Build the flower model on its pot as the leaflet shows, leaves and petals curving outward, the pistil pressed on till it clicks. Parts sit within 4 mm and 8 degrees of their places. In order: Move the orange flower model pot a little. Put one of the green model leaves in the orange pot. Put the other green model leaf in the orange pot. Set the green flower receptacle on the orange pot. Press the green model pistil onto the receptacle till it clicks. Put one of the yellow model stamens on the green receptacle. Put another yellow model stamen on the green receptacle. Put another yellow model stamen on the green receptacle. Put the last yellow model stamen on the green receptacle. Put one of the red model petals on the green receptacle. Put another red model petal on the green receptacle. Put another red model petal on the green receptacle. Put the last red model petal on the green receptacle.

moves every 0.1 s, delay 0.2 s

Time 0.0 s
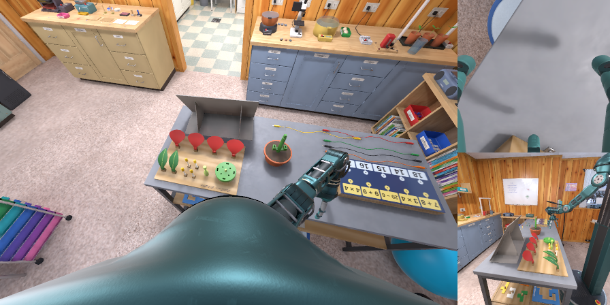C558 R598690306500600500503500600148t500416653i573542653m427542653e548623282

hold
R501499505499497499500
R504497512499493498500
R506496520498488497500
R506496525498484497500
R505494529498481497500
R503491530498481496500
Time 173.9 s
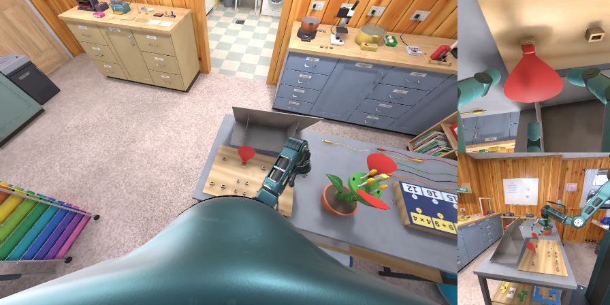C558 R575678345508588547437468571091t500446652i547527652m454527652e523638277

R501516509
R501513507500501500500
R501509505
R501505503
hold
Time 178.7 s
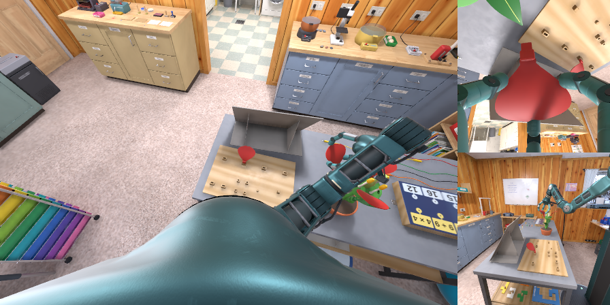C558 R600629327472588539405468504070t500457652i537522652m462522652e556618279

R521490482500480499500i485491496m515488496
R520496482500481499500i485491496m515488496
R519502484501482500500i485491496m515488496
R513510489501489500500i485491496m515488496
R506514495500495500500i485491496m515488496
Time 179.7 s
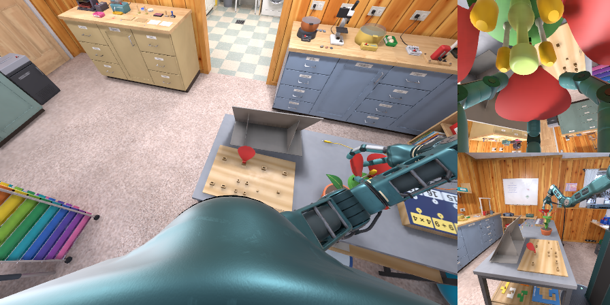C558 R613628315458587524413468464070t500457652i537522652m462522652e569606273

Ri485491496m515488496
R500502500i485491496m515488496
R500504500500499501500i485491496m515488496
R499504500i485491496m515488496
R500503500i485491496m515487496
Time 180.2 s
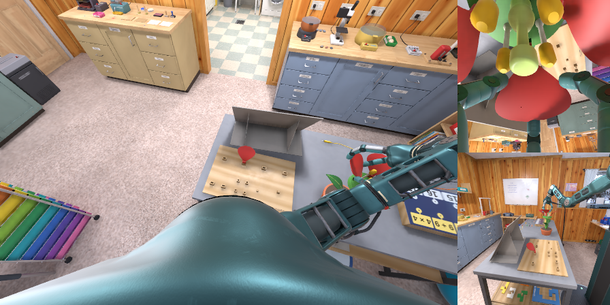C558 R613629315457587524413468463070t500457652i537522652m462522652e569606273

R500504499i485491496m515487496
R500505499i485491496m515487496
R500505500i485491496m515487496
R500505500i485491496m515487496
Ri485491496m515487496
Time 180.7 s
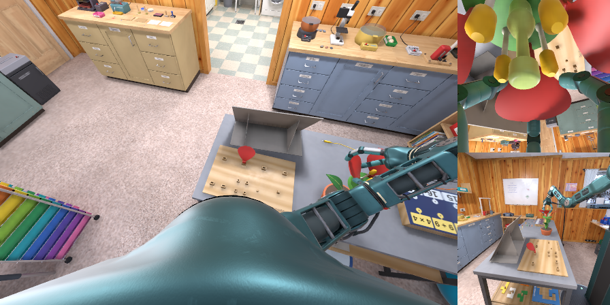C558 R613631315457587524413467463070t500457652i537522652m462522652e569607272

Ri485491496m515487496
R500500500i485491496m515487496
Ri485490496m515487496
Rm515487496
R500502500m515487496
R500504500m515487496
R499506500i485491496m515487496
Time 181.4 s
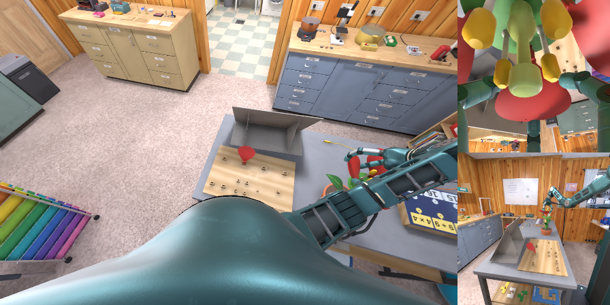C558 R613633315457587524413467463070t500457652i537522652m462522652e569607272

R500506500t500510498i489493497m511490497
Rt500503499i496498499m504497499
Rt500499500i501500500m499500500
Rt500499500
Rt500498500i501501500m499501500
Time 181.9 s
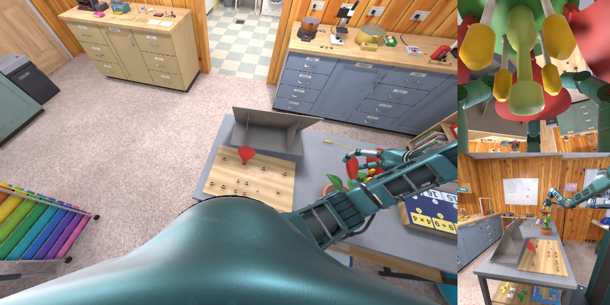C558 R613635315457587524413467463072t500456652i538522652m461522652e568608272

R500500500t500498500i502501500m499501500
Rt500497500i503502500m498501500
Rm498501500
hold
hold
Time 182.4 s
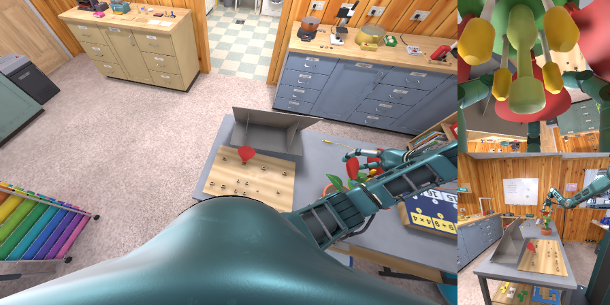C558 R613635315457587524413467463078t500453652i541524652m459524652e568608272

R500499499
R503493498
R507485496t500497500i503501500m498501500
R511477494t500494500i505503500m495503500
R511473496500500499500
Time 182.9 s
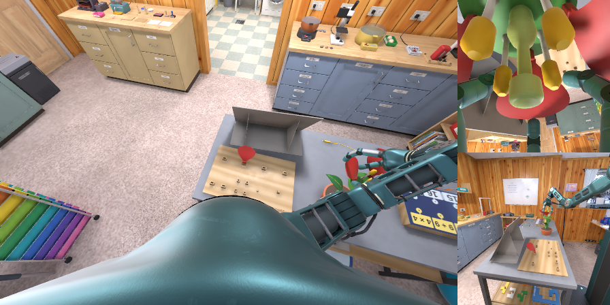C558 R614632314457587524413467463081t500451652i542524652m458524652e569606272

R500473510500498496500
R486477527500497492500
R472485538501495490500
R464493541501495489500
R458500539501494489500
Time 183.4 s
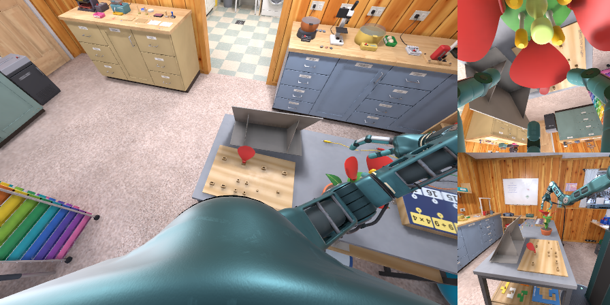C558 R611620322465591523412476459091t500446652i546527652m453527652e569603278

R456504535502493489500
R454508530502493489500
R453510527503493490500
R450513524503492490500
R449514520504492490500
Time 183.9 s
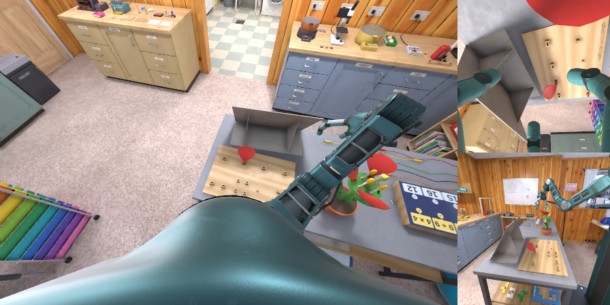C558 R592622338480595523414494450091t500446652i546527652m453527652e555613287

R449516516504491489500
R449518513504491489500
R449521511505490490500
R449523509505490491500
R450525506505490491500
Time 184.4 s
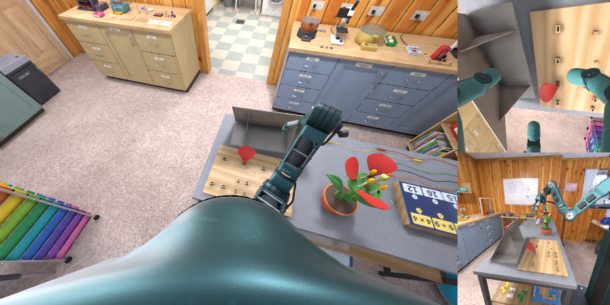C558 R563631348496596529425516436091t500446652i546527652m453527652e530631286

R451527504506489491500
R453530503506489491500
R456532503506489492500
R458536503506490493500
R462540504507490494500
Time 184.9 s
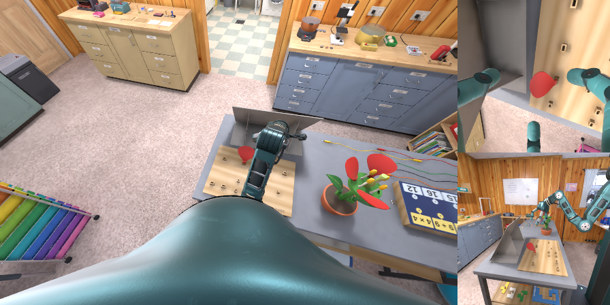C558 R539646350506592538442534426091t500446652i546527652m453527652e510644269

R468543506506491495500
R475543508505492496500
R483541511503494497500
R490538513502496498500
R496531513
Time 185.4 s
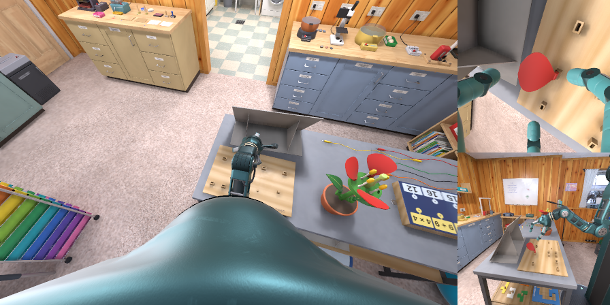C558 R524665354508588547456545422091t500446652i547527652m453527652e503647254

R499524511
R500512507501500500500
R500504502
hold
hold
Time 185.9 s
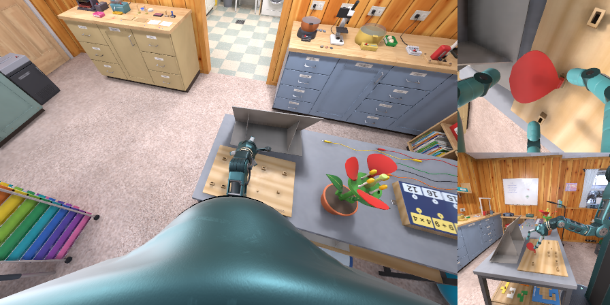C558 R522677359508587548459547422091t500446652i547527652m453527652e502647252

R501506504
R502512508
R503516510
R502516509
R501513507
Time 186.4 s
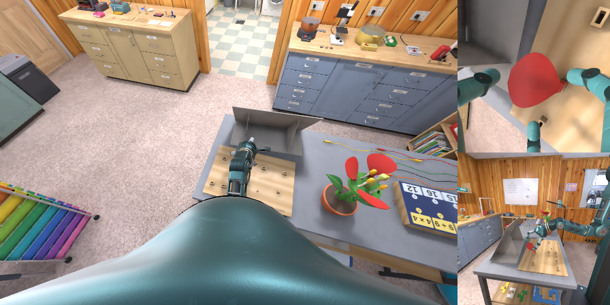C558 R523681361508587548459547422091t500446652i547527652m453527652e503647254

R501510505
hold
R500502501
hold
Rt500505500i495497500m505497500
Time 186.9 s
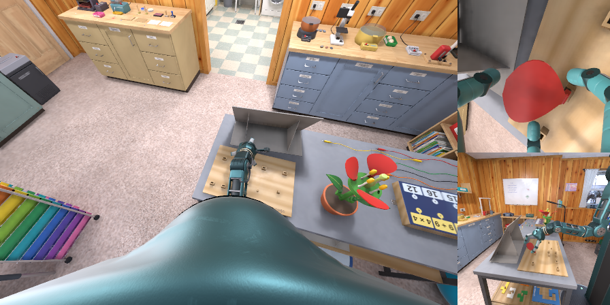C558 R523686364508587548459547422091t500446652i547527652m453527652e503647256

hold
Rt500505500
Rt500505500i496498500m504498500
Rt500505500i496498500m504498500
Rt500505500i496498500m504498500
Rt500505500i496498500m504498500
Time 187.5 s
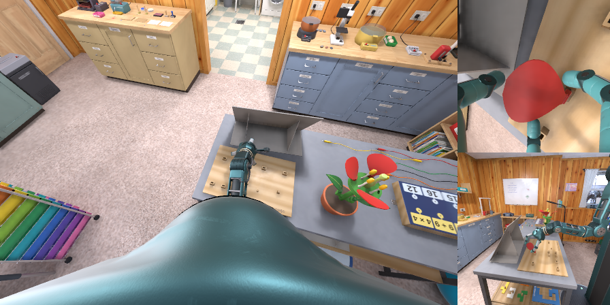C558 R523686364508587548459547422078t500453652i541524652m459524652e503647256

Rt500502500i498499500m502499500
Rt500506499i491495499m509495499
Rt500512498i485491497m516491497
Rt500514497i483490496m518490496
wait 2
R500496500
R500493500
R500491500
R500489500
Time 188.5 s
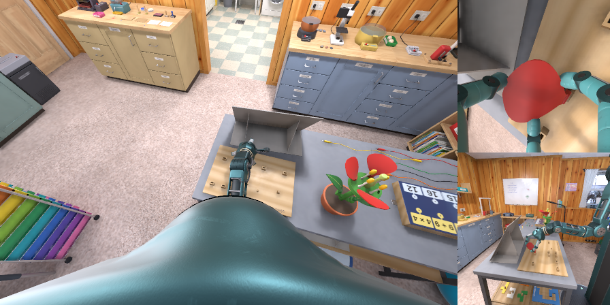C558 R523685363508587548459547422071t500456652i538522652m462522652e503647256

R500487500
R500486500
R500487500
R500490500
R500494500
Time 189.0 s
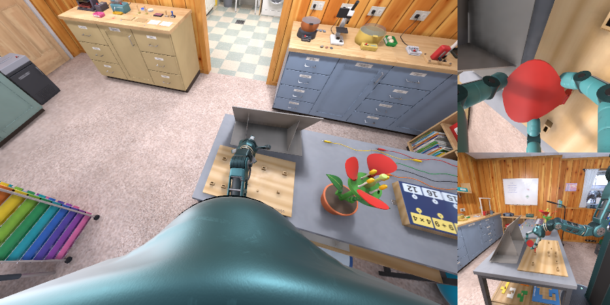C558 R523679363508587549459547422071t500456652i538522652m462522652e503647257

hold
hold
hold
R502492499
R505483497500501500500
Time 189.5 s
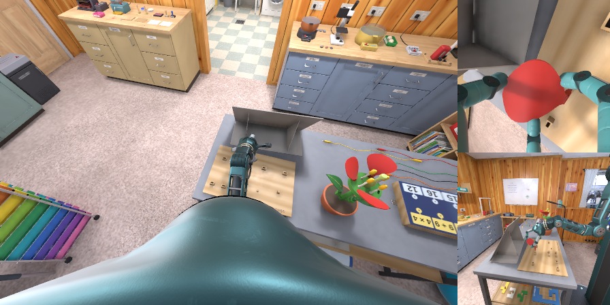C558 R523677363508587548459547422071t500456652i538522652m462522652e503647257

R510475494500504500500
R517473489500506500500
R524469484500509500500
R530467481500511499500
R534465479500512499500
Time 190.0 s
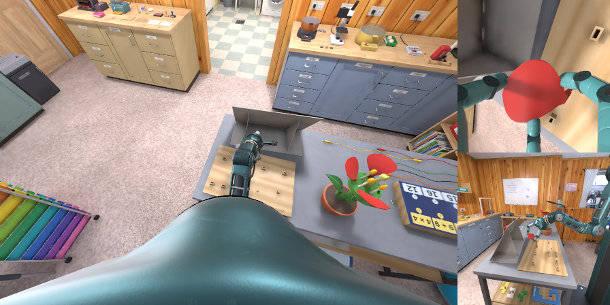C558 R529666360511587548454547425071t500456652i538522652m462522652e504647258

R537465477499513500500
R538466476499514500500
R540466476500515499500
R540467476500515499500
R541467476500516499500
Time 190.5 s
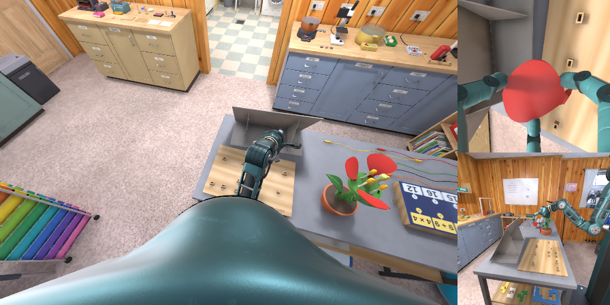C558 R547648348522587544438547437071t500456652i538522652m462522652e507646261

R542468476499516499500
R542469476499516499500
R542470476499516499500
R543470475500517499500
R543471476500517499500
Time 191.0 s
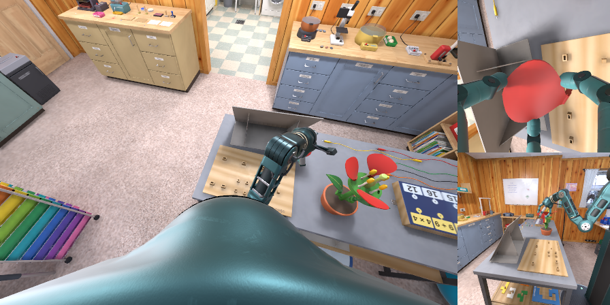C558 R571630334535587536423548459071t500456652i538522652m462522652e517641272

R543471476500517499500
R543473476499518499500
R544473476499519498500
R545474477500519498500
R545474477500519498500
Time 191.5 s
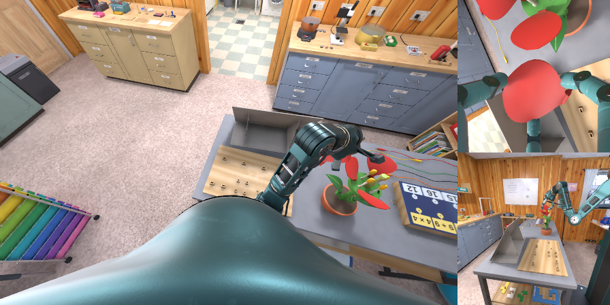C558 R594616321546586523414549485071t500456652i538522652m462522652e533633281

R545476476500520499500
R544478477500520499500
R542481478501520499500
R540484480500520498500i484489496
R538487481500521498500
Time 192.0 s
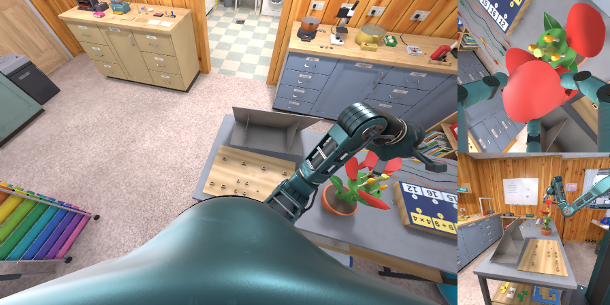C558 R616605310552585507415551513071t500456652i538522652m462522652e545623286

R536490482500521499500i484489496
R533496483501520499500i484489496
R531503485501520499500i484489496
R527515486500520500500i484489496
R522526489500519501500i484489496m516490496
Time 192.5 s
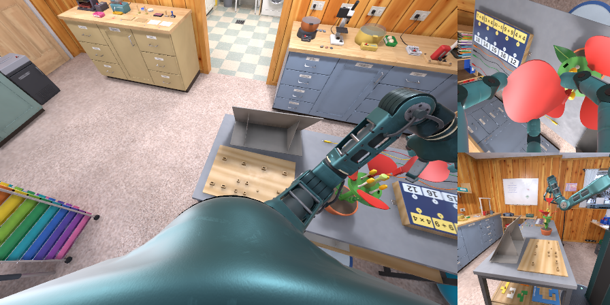C558 R635600300552585489426551543071t500456652i538522652m462522652e557611288

R514538492500515501500i484489496
R507544496500510500500i484489496
R502542498500506500500i484489496
R500536499i484489496
R499529500i484489496
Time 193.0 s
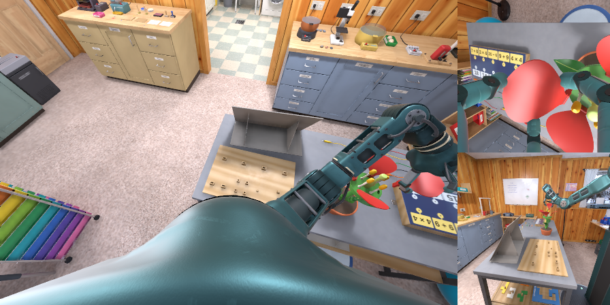C558 R643617295546585476439550562071t500456652i538522652m462522652e560608287

R500521500i484489496m516490496
R500511500i484489496m516490496
Ri484489496m516490496
Ri484489496m516490496
Ri484489496m516490496
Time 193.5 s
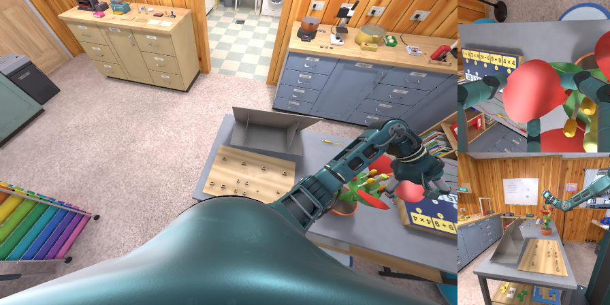C558 R643628295546586475440550562071t500456652i538522652m462522652e557613284

Ri485489496m516490496
R499501500i485489496m516490496
R499503499500501500500i485489496m516490496
R499504499i485489496m516490496
R499504500i485489496m516490496
R499504500i485489496m516490496
R500505500i485489496m516490496
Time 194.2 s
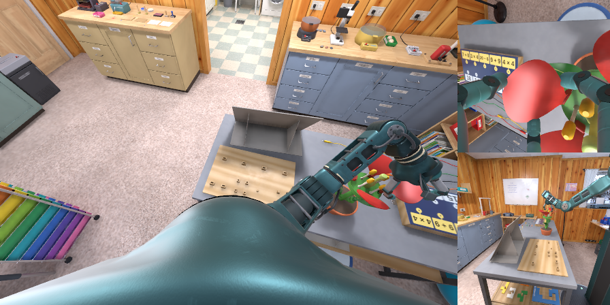C558 R643630295545586475441550563071t500456652i538522652m462522652e557614284

R500505500i485489496m516490496
R500504500i485489496m516490496
R500503500i485489496m516490496
Ri485489496m516490496
Ri485489496m516490496
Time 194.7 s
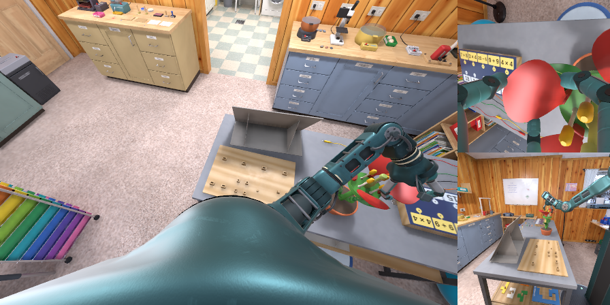C558 R643632295545586475441550563071t500456652i538522652m462522652e556615284

Ri485489496m516490496
Ri485489496m516490496
R500501500i485489496m516490496
R500503500i485489496m516490496
R500505500i485489496m516490496
R500505500t500510498i488491497m512492497
Rt500503499i496497499m504497499
R499501500t500499500i501500500m499500500
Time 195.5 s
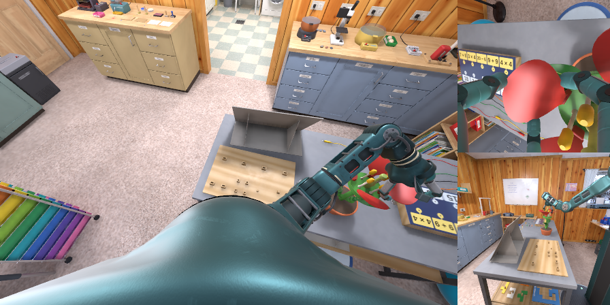C558 R643634295545586475441550563071t500456652i538522652m462522652e556615284

Rt500499500i501501500
Rt500498500i501501500m499501500
Rt500498500i502501500m498501500
Rt500497500i503502500m497502500
Ri502501500
hold
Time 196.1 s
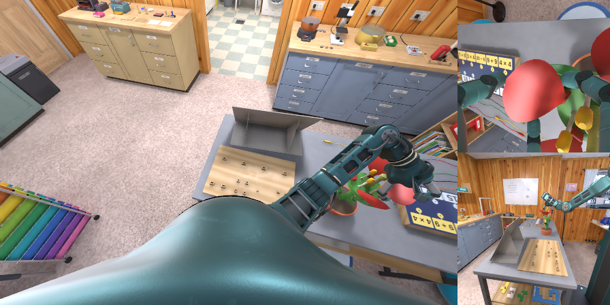C558 R643634295545586475441550563077t500453652i540523652m460523652e556615284

hold
R500499500
R497493502
R493486504
R488479506
R485474507
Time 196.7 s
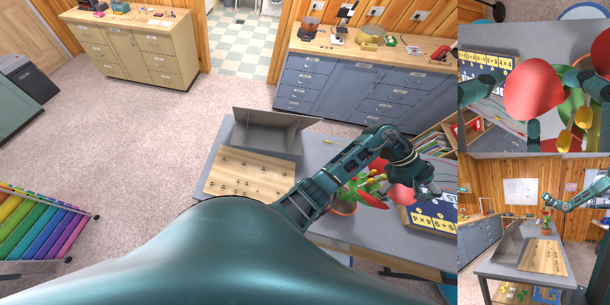C558 R642632295545586475441550563081t500451652i542524652m458525652e555615285

R483468509
R481463511
R480462511
R481464510
R483469508
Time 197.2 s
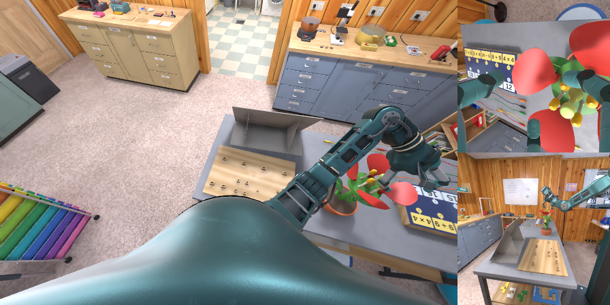C558 R634617300546585475441550563081t500451652i542524652m457525652e554611290

R486475507
R492486504
R498495502
hold
hold
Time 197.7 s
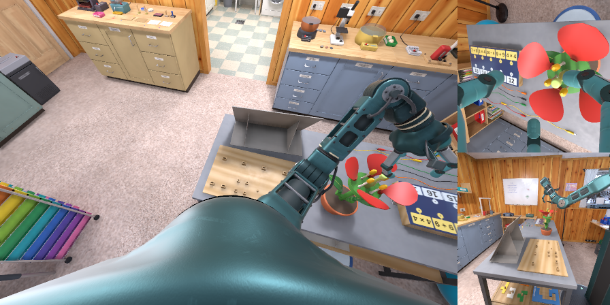C558 R627604303545585475441550563081t500451652i542524652m457525652e554607294

hold
hold
hold
hold
hold
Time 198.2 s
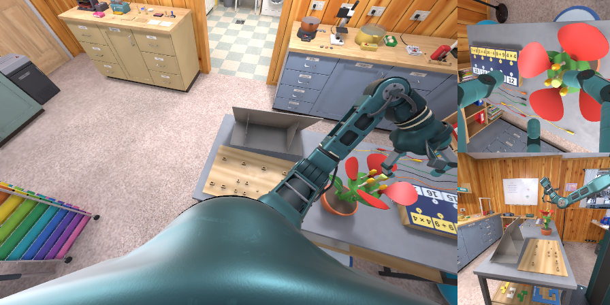C558 R627604303545586475441550563081t500451652i542524652m457525652e554607295

hold
hold
hold
hold
hold
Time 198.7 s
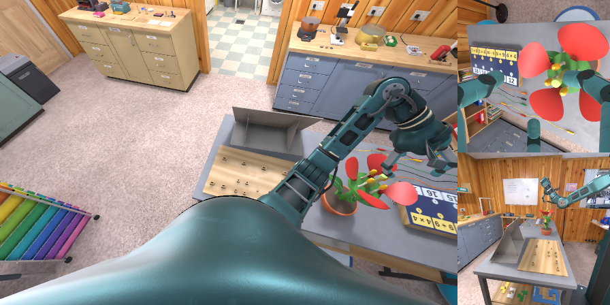C558 R627604303545586475441550563081t500451652i542524652m457525652e554607295

done
